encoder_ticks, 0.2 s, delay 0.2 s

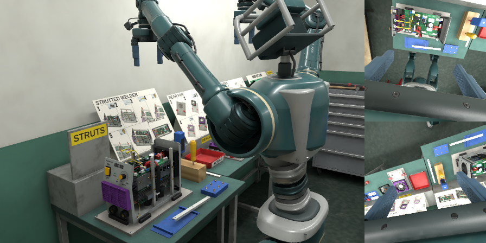R joints -4 147 33 77 -33 115 -159, 337 -307 1461, 0 0 -100, 0 100 0, 110. L joints 132 -3 -117 27 -46 115 -150, 525 74 1393, 0 0 -100, 0 -100 0, 110. Torso joints 488. Base. Camera -336 905 1480, 62 -74 -26, -77 -64 -2
2003,3717,2428,2923,1671,3359,238,110,3547,2014,718,2356,1526,3357,340,110,488,0,0,2048

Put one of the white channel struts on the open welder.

2006,3718,2428,2925,1672,3359,240,110,3551,2021,719,2369,1528,3354,345,110,488,72,-54,2067
